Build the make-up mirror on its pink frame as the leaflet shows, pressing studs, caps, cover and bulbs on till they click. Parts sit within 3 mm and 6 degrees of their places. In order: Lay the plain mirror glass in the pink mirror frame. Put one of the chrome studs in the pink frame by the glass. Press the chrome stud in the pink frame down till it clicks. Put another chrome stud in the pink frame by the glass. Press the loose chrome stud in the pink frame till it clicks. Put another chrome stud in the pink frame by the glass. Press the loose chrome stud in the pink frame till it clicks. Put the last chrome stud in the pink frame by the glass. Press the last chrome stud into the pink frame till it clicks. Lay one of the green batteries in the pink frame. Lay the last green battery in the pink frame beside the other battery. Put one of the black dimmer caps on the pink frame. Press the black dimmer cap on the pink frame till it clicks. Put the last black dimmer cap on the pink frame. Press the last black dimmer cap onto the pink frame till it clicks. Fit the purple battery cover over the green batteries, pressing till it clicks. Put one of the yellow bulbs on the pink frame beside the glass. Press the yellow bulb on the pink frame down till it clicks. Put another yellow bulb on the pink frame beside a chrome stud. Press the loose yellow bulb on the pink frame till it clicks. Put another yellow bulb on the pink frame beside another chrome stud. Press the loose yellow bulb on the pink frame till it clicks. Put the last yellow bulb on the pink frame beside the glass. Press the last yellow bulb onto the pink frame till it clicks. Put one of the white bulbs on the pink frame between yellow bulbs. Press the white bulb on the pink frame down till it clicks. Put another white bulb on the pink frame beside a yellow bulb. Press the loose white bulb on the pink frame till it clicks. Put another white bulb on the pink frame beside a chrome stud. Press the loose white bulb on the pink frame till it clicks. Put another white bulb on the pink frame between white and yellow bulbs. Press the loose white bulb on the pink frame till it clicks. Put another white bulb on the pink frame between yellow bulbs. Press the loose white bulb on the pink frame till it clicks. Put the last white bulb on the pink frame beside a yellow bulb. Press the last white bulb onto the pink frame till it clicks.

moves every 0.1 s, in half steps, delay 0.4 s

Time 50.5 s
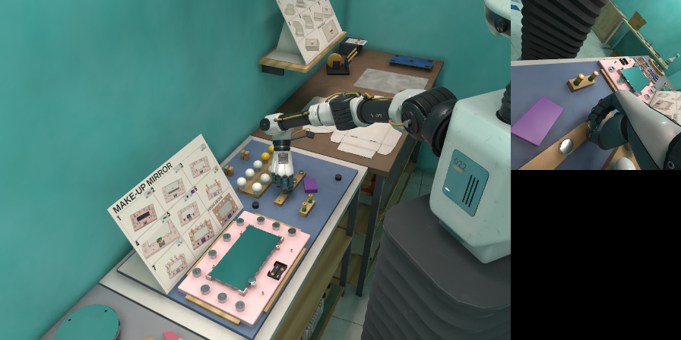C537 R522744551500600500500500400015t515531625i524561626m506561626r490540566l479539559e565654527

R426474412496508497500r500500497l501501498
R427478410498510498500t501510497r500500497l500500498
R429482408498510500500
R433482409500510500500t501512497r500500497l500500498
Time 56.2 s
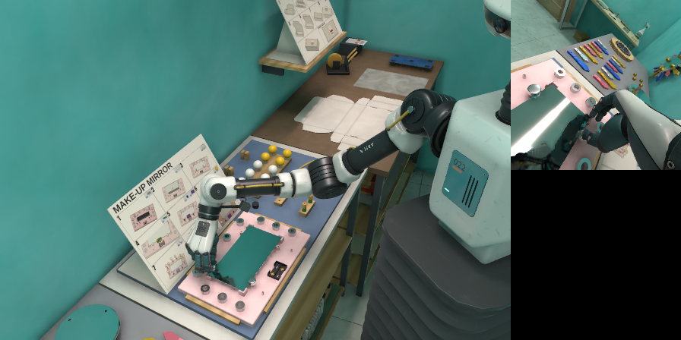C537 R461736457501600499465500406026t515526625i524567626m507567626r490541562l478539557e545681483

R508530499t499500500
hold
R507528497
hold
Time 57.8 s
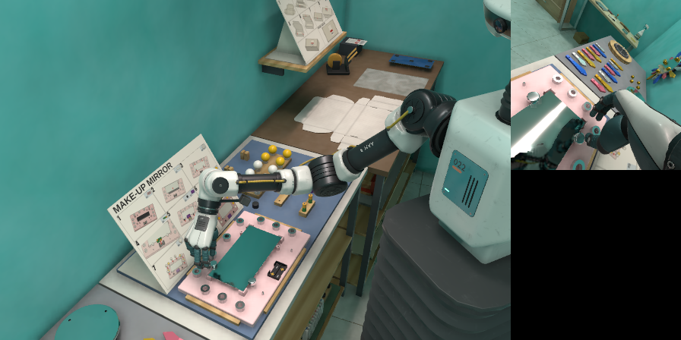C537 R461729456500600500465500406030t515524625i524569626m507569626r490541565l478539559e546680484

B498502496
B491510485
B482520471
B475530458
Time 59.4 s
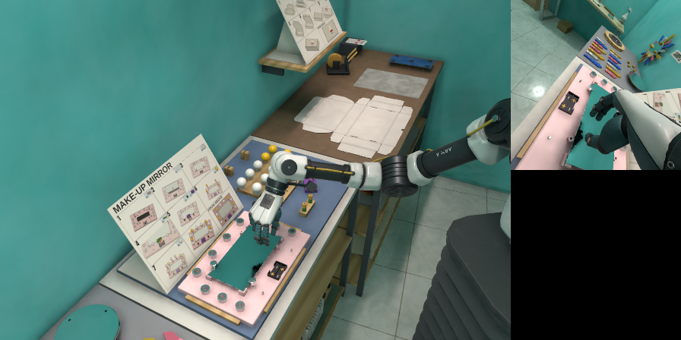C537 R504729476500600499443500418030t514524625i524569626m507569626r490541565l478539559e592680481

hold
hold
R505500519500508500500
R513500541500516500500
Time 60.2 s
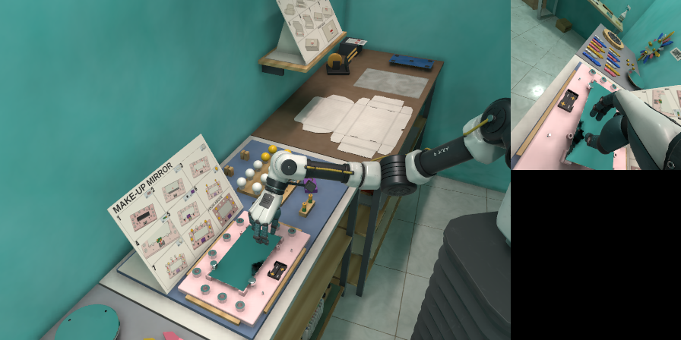C537 R504729478500600500440500420030t514524625i524569626m507569626r490541565l478539559e594680483

R528508603502536500500
R527506600502536500500
R529506601500536500500
R529506599500536498500
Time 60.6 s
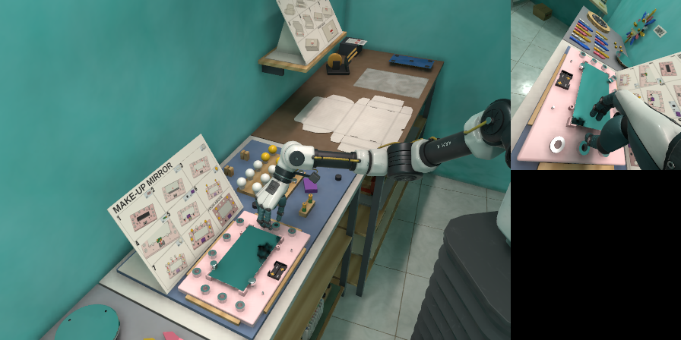C537 R509731496501600499425500434030t514524625i524569626m507569626r490541565l478539559e600677493

R531506599502536498500
R531504599502538500500
R533504599502538500500
R533504597502538500500
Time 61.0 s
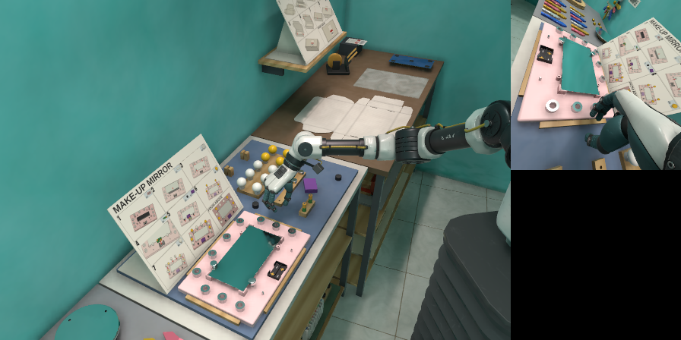C537 R515733518501600499410501456030t514524625i524569626m507569626r490541565l478539559e608670503

R534504593502536500500
R535502589502536502500
R532500581502534502500
R529500566502530500500
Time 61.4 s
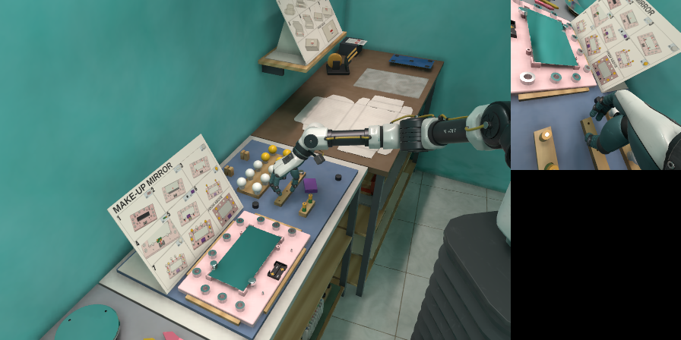C537 R521735539502600499402502482030t514524625i524569626m507569626r490541565l478539559e612665509

R522500549502524500500
R515498531502518500500
R508496514
hold
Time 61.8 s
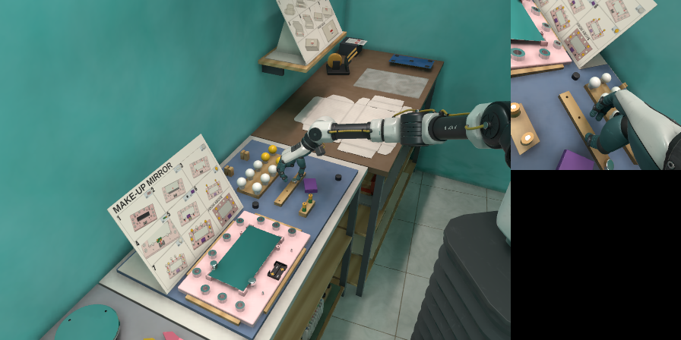C537 R528736558500600499400500507030t514524625i524569626m507569626r490541565l478539559e612661511

hold
hold
hold
hold
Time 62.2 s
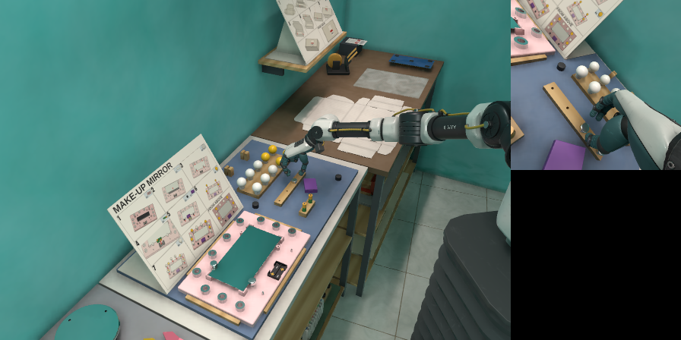C537 R530737564500600500402500518030t514524625i524569626m507569626r490541565l478539559e611661511

R501494492
hold
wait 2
R503506496
R505518497
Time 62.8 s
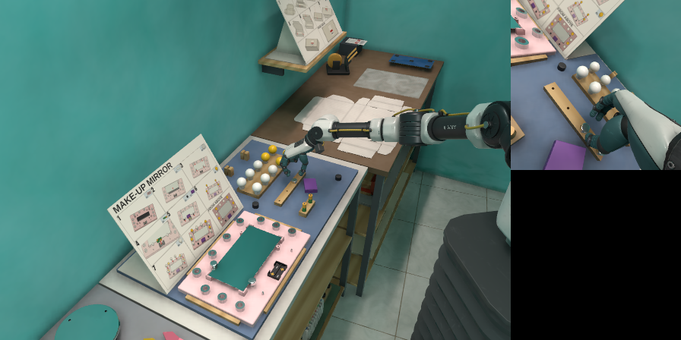C537 R530737564500600500402500517030t514524625i524569626m507569626r490541565l478539559e611661511

R503526494
R503526494
R501520494
R503510494
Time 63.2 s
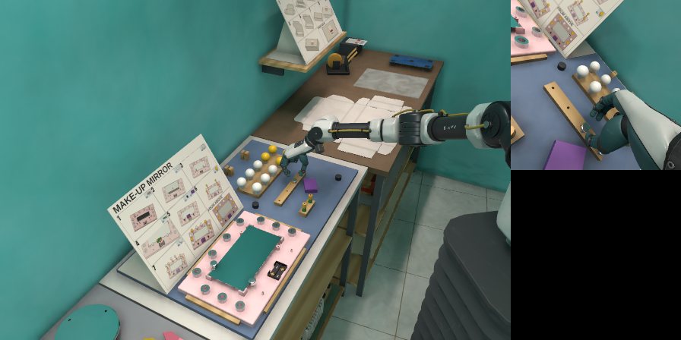C537 R530738564500600500402500517030t514524625i524569626m507569626r490541565l478539559e611661511

R503502494
Rt501506500i500494500m500494500
hold
Rt500506500i500494500m500494500
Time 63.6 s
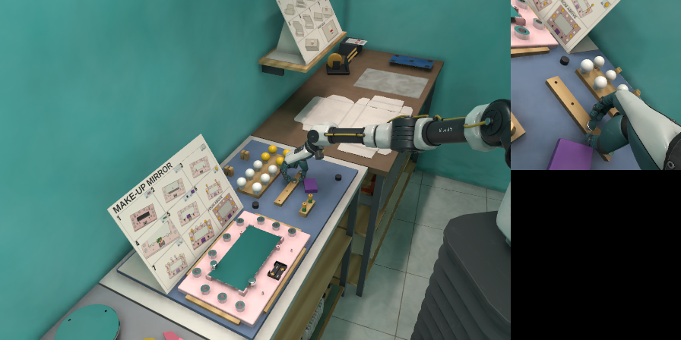C537 R530744564500600500401500517030t514524625i524569626m507569626r490541565l478539559e605664507

R503494494500502500500t500505500i500499500m500494500
Rt500505500i500499499m500494500
Rt500500499m500494499
Rt500505498i499494499m499497498
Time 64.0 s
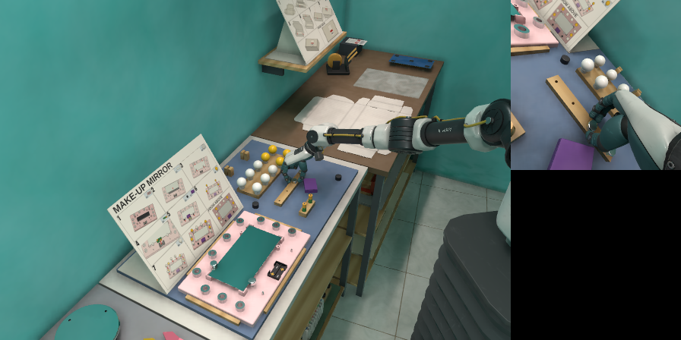C537 R530745564500600500402500517021t515529625i524566626m507564626r490541565l478539559e603664506

Rt501510497i499492499m499495497r500500498l501500498
R505484493t501514496i499490498m499493496r500500497
R504466491l501501497
R495456473500496500500r500500497
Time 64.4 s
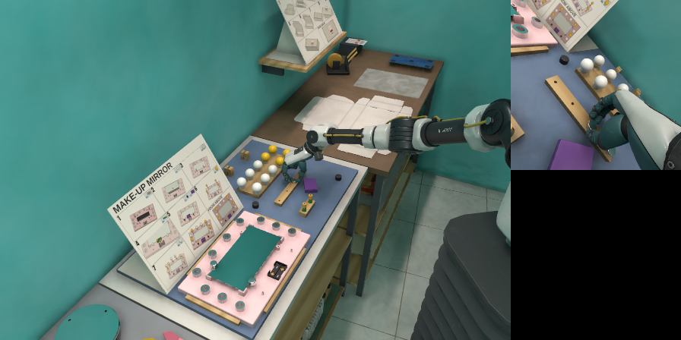C537 R530744564500600500402500518018t515530625i524565626m507562627r490541565l478539559e603664506

R480460440500490500500i499494498r500500497l501500498
R469470411498486498500t501510497i499495498m500495498l500500498
R465476398498486498500t501508498i499496499m500496499r500500497l500500498
R466482396498486498500t501509498l500500498
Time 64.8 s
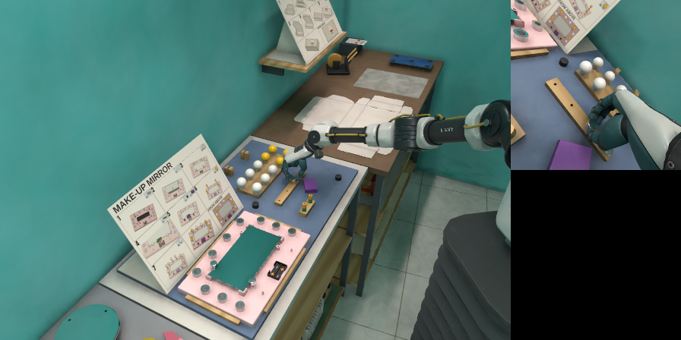C537 R530742564500600500402500518013t515533624i524562626m506560625r490541563l479539557e607664508

R468484395498486498500t501508498r500501497l500501498
R472486395498486500500t500509498m500495498l500501498
R476486396500488500500l500501498
R478486395500488500500r499501498
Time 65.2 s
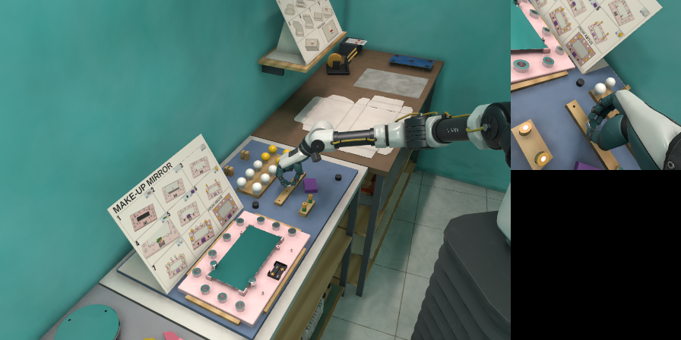C537 R524736546502600499400502509013t515533624i524562626m506560625r490541559l479540554e616664510

R478486395500488502500
R480488395500490502500
R482492393500490502500t501510497r500501499l500501499
R484494394500488502500
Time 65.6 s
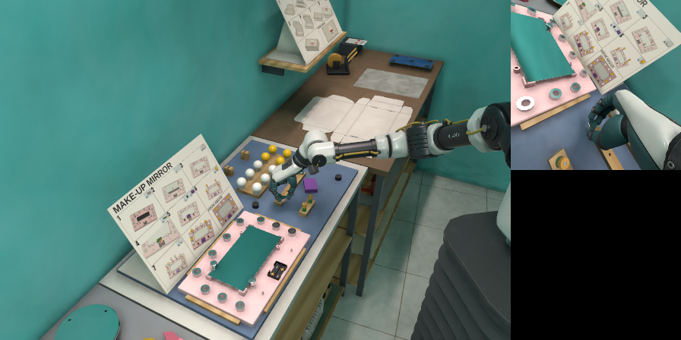C537 R518733524503600499400503499013t515533624i524562626m506560625r490541557l479541552e617669507

R486500394500488502500r500501500
R491504401500490500500i499495499
R495510414500492500500i499494498
R496510430500494502500t501511496
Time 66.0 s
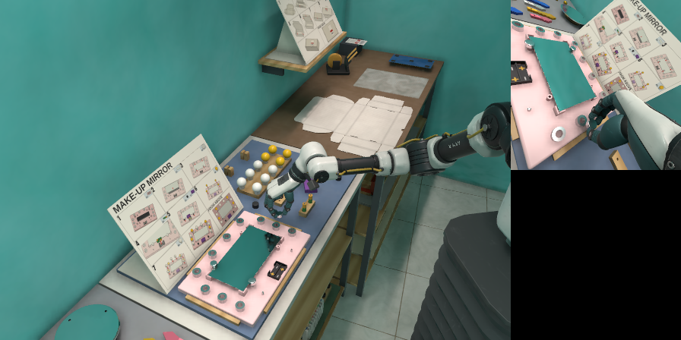C537 R513732503501600500400501491013t515533624i524562626m506560625r490542556l478541551e617678499

R499510451500494502500
R501506472
R502502488
R501500496
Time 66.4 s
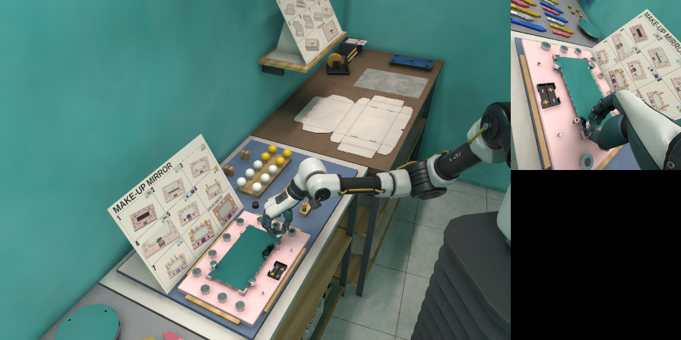C537 R511733483501600500401501485013t515533624i524562626m506560625r490543556l478542550e615687486

hold
R500498498
hold
hold
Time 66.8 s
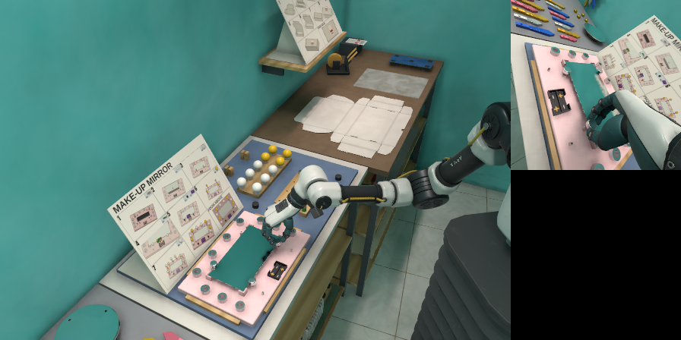C537 R511735478500600500402500483013t516533624i524562626m506560625r490543556l478542550e614691480

hold
hold
R500498500
R500498502
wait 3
R502498498
R502500500
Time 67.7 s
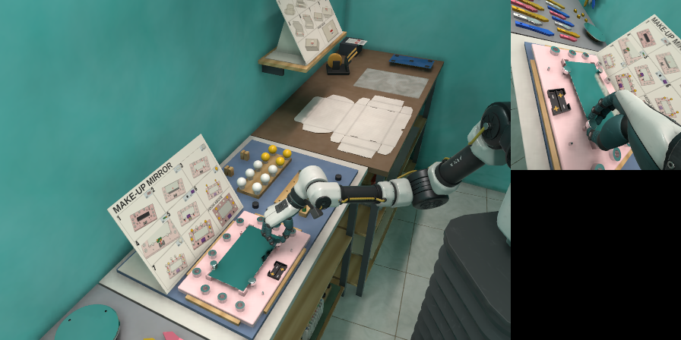C537 R511736479500600500402500483013t516533624i524562626m506560625r490543556l478542550e614691480

R502502500
R502504500
R502506498
R502508498
R500508498
R500508498
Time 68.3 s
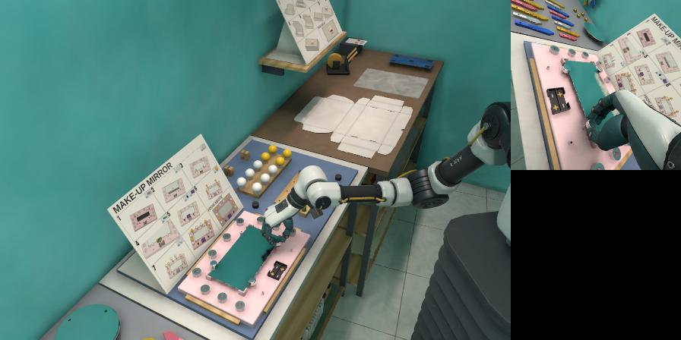C537 R511736479500600500402500483013t516533624i524562626m506560625r490543556l478542550e614690480

R500504498m500494497
hold
hold
Rt501506499i499498500m500497499
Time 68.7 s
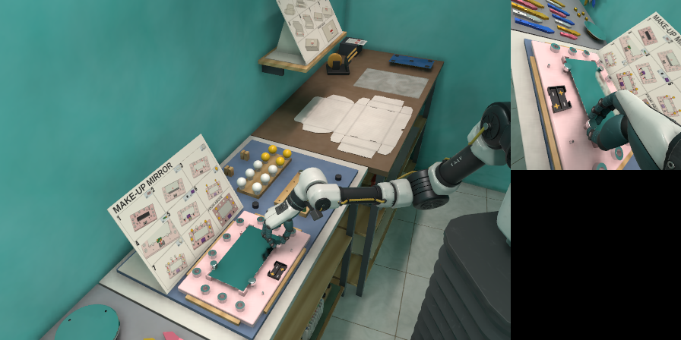C537 R511738479500600500402500483013t516533624i524562626m506560625r490543556l478542550e614691479

R500498498500498500500t499500500i499500500m500500501
R500496498t500498500i500502500m500502500
R500494498500502500500t500496500i500504500m500504500
R502486498i501504500m500504500
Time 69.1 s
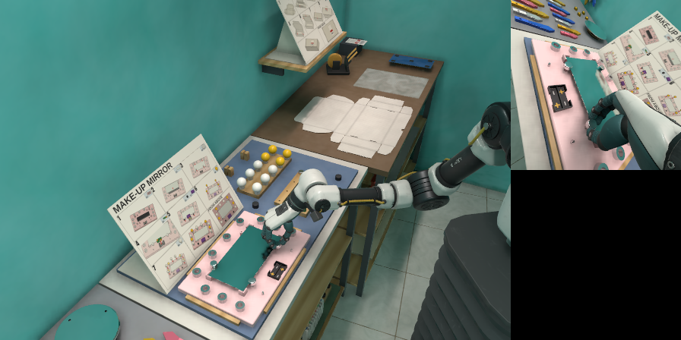C537 R511739479500600500402500483013t516533624i524562625m506560625r490543556l478542550e614691479

R500478498
R492480497t500499500i500501500m500504500r500499502l500499501
R483488495r500498506l501498505
R475496493t499499500i499500500r500499504l500498504
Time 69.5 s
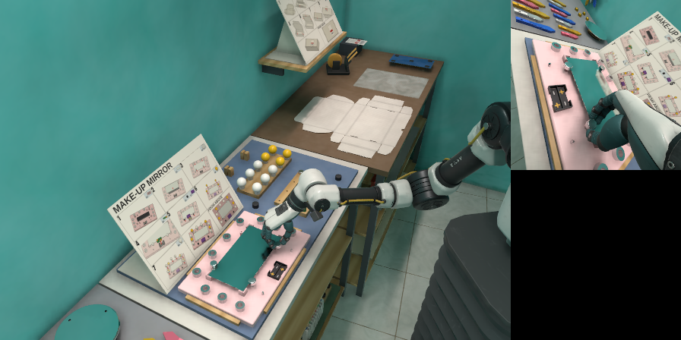C537 R511739479500600499402500482018t516530624i524564626m506561625r490543556l478542550e614691479

R472498495r500497504l501498506
R481500495r500498504
R492502497t500499500l501500504
R502510498502500500500l500500502
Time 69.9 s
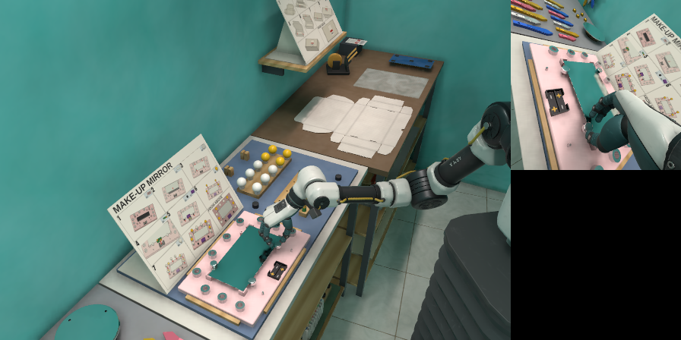C537 R509736479500600499401500483023t516528624i525567626m506566625r490542558l478541552e613691479

R504514499r500500502
R506522499r500501501l500500501
R506530499r500501501
R506530499r500501501
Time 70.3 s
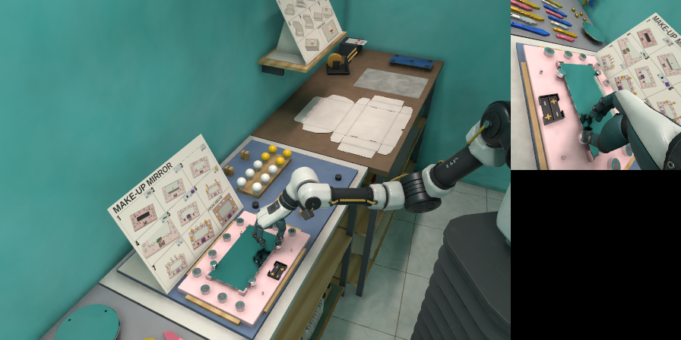C537 R505737478500600499401500483025t515527624i524567626m506567625r490539564l479539558e608691476

Rt499498502
Rt499497502
hold
hold
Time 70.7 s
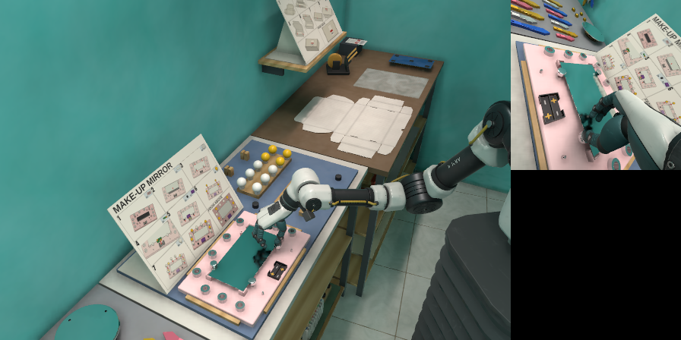C537 R506737478499600500401499483024t516528623i524567626m506567625r490540565l478539559e608691476

R506508499t499496502
R507488505t499494502i500502500m500502500
R511482539500510500500t499492502
R517482574500522500500t499495500
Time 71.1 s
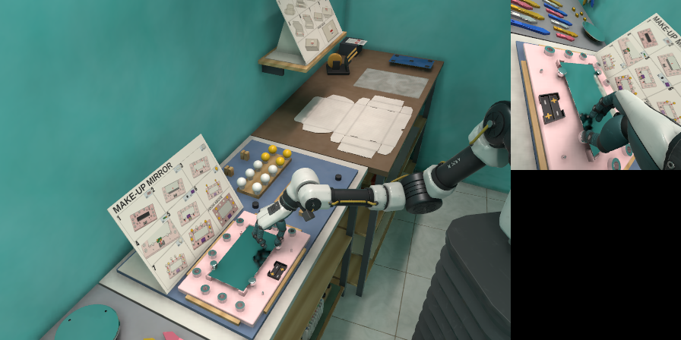C537 R505737478500600500401500483024t516528624i524567626m506567625r490540566l478539560e608691476

R526490596500526498500t500500499
R528494605500526498500t501502499
R528498607500526498500
R528500607500526498500
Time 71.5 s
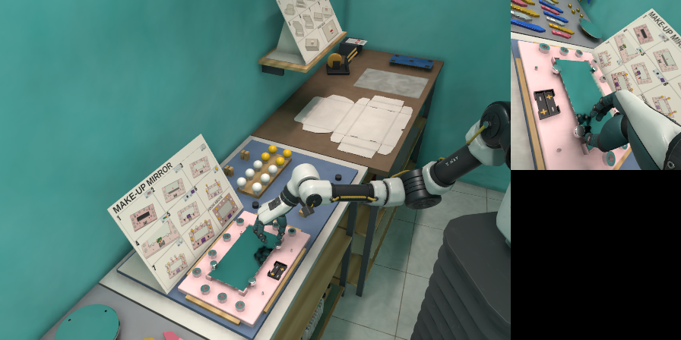C537 R507735484501600500401501488031t514523626i524568626m506569625r490540566l478539560e609690479

R528502603500526500500
R528500605500526500500
R532502605502526500500
R534500604502524500500
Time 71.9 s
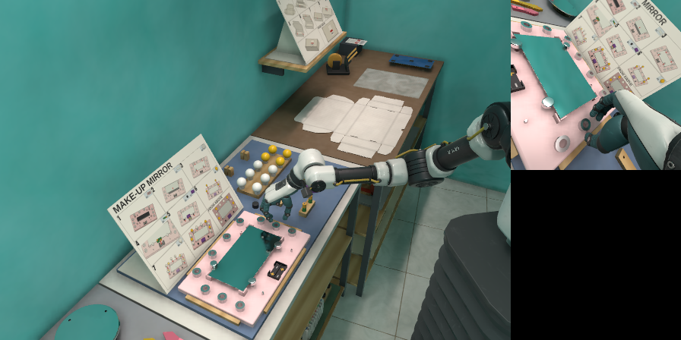C537 R513735506503600499400503507030t515524625i524569626m506569625r490540566l478539560e614683493

R535500602502524500500
R535500602500526500500
R537500602500526500500
R539498600502526500500
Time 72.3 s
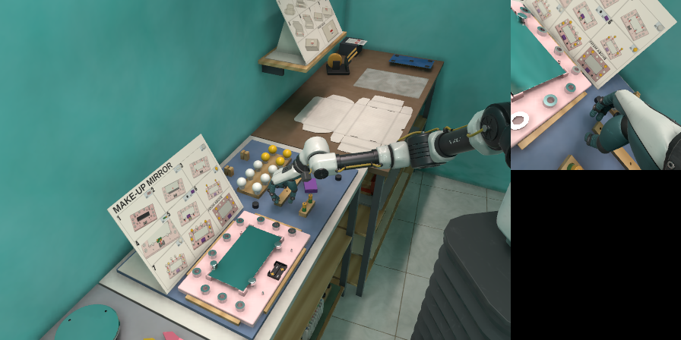C537 R519736528502600499403503525030t515524625i524569626m506569625r490540566l478539560e618674503

R541498599504526501500
R542498597504526501500
R539496588502526502500
R536494573502522502500
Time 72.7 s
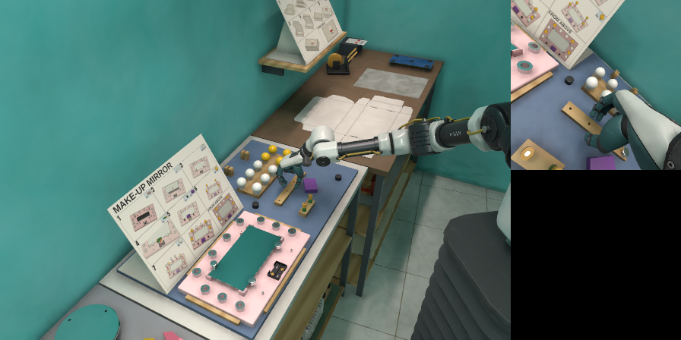C537 R526737550502600498409503542030t515524625i524569626m506569625r490540566l478539560e619667509

R527494554502518502500
R518494534502512500500
R510496514502506500500
hold
